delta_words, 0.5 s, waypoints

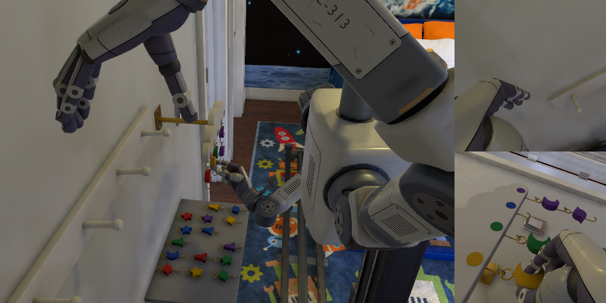R -38 744 1093, -91 -38 16, 16 4 99, 6, tips 15 33 124, 16 63 126, 7 45 63, -10 42 56, -22 42 51. L -100 199 395, 0 100 0, 100 0 -1, 96, tips 15 12 123, 21 -106 124, 4 -106 125, -13 -107 122, -28 -104 102. Base. Camera 1120, 0 53 85, 100 0 0

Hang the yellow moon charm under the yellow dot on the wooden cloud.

R right 19 down 11 near 4 tipright 2 open 18t500486500i500514500m500500504r500498503l500498503 L right 0 B500500500
